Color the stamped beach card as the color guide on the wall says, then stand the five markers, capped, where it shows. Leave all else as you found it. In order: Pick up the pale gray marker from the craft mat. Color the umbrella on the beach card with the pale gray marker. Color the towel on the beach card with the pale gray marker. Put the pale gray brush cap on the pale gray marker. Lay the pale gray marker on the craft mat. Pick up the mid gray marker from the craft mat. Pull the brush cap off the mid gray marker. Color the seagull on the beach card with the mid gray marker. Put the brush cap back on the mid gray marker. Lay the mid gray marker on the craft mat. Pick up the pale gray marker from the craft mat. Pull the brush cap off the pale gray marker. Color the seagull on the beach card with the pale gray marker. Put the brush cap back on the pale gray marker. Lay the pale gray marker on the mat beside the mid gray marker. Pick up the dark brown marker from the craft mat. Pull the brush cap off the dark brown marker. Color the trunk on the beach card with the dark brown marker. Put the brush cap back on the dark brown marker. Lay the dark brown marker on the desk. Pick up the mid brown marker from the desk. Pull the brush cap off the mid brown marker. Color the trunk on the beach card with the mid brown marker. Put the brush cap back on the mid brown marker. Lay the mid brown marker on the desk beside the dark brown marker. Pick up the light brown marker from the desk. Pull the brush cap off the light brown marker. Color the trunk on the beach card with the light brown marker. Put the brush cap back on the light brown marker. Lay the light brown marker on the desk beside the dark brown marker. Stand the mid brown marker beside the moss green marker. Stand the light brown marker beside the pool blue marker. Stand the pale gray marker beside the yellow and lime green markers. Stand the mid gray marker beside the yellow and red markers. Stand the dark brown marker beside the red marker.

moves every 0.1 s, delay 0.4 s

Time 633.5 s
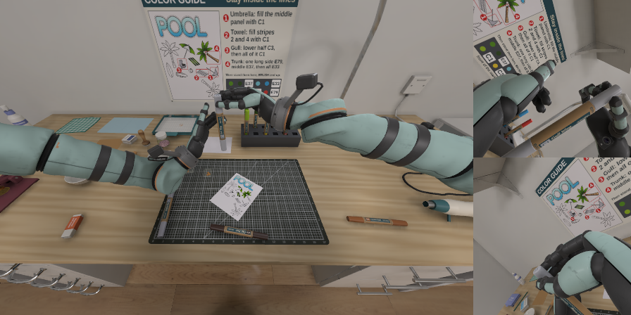C544 R492537329401503485485499599007t512529605i520549606m505549605e602545277 L494553333589456495499509400000t554419567i519443583m504441587e411527282 E500523

R510529505507505478500
R513536506508506473500
R516538506507505471500
R518540505506504469500
R521539503505502468500
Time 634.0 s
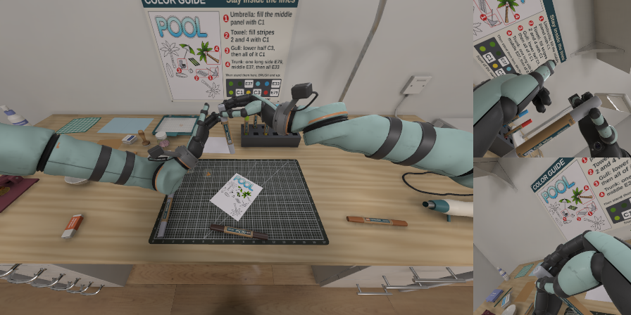C544 R494544331402519490489494599007t512529605i520549606m505549605e603541276 L494553333589456495499509400000t554419567i519443583m504441587e411527282 E500523

R523537502503500467500
R525536501502498468500
R526535499501496468500
R526533497500494469500e482483504
R526530496500492471500e482487505
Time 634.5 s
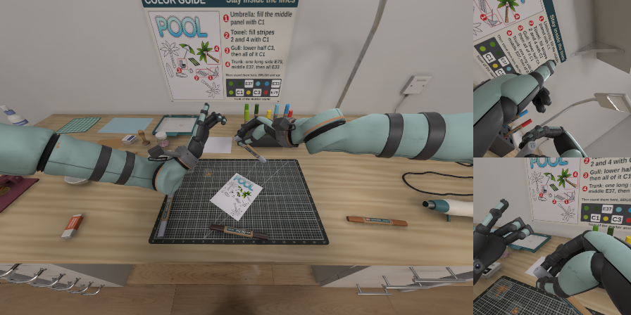C544 R504568335427568503491487599007t512529605i520549606m505549605e601526274 L494553333589456495499509400000t554419567i519443583m504441587e411527282 E500523

R523525497500492475500
R518520497500493481500
R512516497500496488500
R507514497500498493500
R503514498500499496500
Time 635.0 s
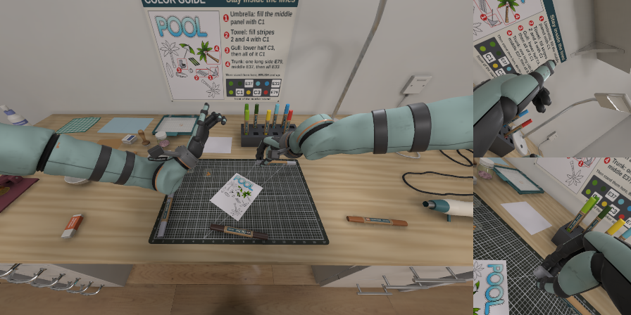C544 R521589335477597500475494597007t512529605i520549606m505549605e594516275 L494553333589456495499509400000t554419567i519443583m504441587e411527282 E500523

R501514498
R500511499
R500509499t501513496i499493498m500495498
Rt500504499i500498499m500498499
R500500498t500499500i500501500m500501500
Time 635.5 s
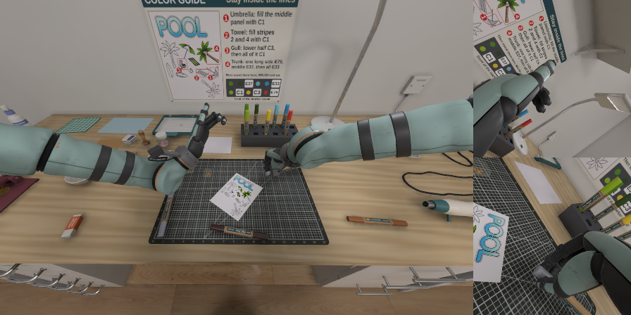C544 R528599334498600499467500595007t512529605i520549606m505549605e591517277 L494553333589456495499509400000t554419567i519443583m504441587e411527282 E500523

Rt500499500m500501500
Rt500498500i500502500m500502500
Rt500498500i500503500m500502500
Rt500494500i500506500m500505500
Rt501491500i500510500m500510500
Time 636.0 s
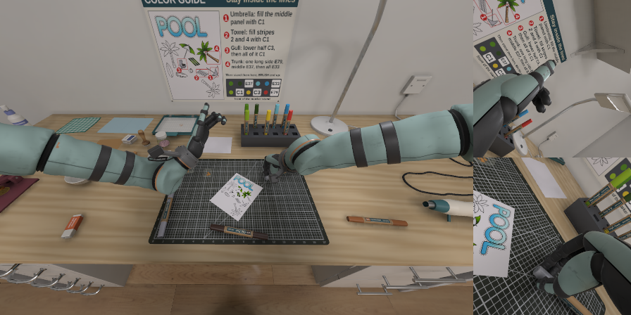C544 R528603334498600499468500595008t512529605i520549606m505550605e591520278 L494553333589456495499509400000t554419567i519443583m504441587e411527282 E500523

Rt501492499m500508499
hold
Rt500498499m500501500
hold
hold
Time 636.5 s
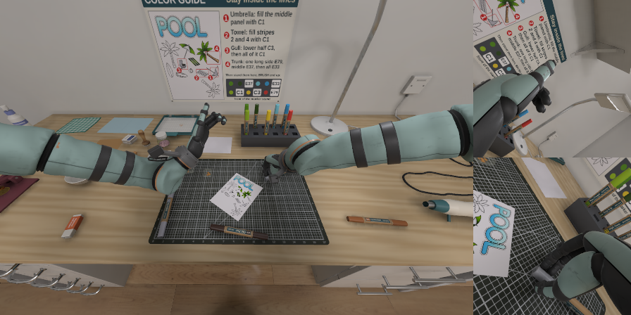C544 R528603334498600499468500595017t512524605i520554606m505554606e591520278 L494553333589456495499509400000t554419567i519443583m504441587e411527282 E500523

hold
hold
Ri500499499
R500499500
hold
R500498499
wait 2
R500494499 L496495498
